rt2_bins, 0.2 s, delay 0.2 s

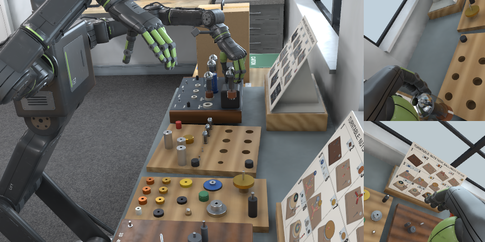R 422 -337 452, 0 0 -100, 97 -26 0, 96, tips 15 -12 123, 21 106 124, 4 106 125, -13 107 122, -28 104 102. L 581 212 211, 1 0 -100, -72 69 0, 33, tips 15 -22 124, 24 -71 125, 6 -69 125, -10 -41 57, -22 -41 52. Base. Camera 650 -1253 735, -16 89 -42, 99 14 -7

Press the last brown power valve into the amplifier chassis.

0 128 128 128 128 128 128 0 128 128 128 128 128 128 128 128 128 128 128 128 128 128 128 103 149 128 128 130 110 205 128 128 128 128 128 128 128 128 128 128 128 128 128 128 128 128 128 128
